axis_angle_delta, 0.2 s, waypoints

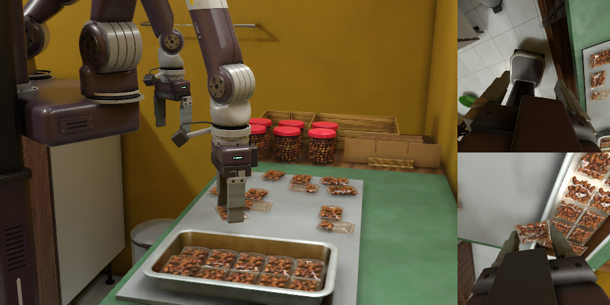R 77 -522 886, 1 1 -100, -51 -86 -1, 65. L 349 -32 919, 0 0 -100, 0 -100 0, 94. Base. Camera -606 -1205 1248, 68 68 -26, 71 -70 1

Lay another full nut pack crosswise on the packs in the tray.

right position: -5.7 -3.6 -0.7; rotation: -0.07 0.10 -0.99 13.4; gripper: 5.7
left position: 0.0 0.0 0.0
base: 0.0 0.0 0.0
